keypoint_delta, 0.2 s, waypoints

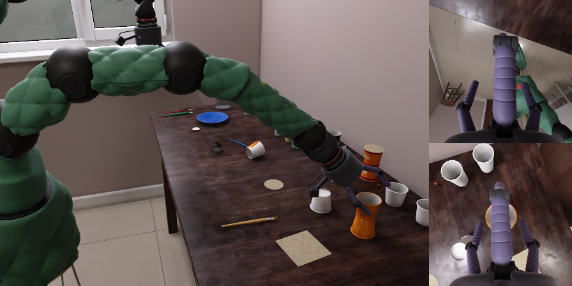R 382 513 756, 70 72 -2, 34 -35 -87, 88. L -214 276 1155, 0 100 0, 86 0 -50, 102. Camera 624, -1 42 91, 100 3 0

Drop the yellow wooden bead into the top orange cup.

R472470514514486465487514535 L499500500501500500501500500
